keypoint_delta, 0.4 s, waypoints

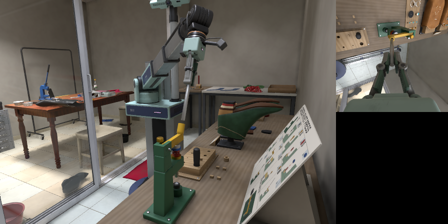R 68 56 712, -20 90 -38, -44 -43 -79, 11. Base. Camera 420, -1 22 98, 100 3 0

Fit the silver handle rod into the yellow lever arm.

R495513494496495492506505509 B499500500
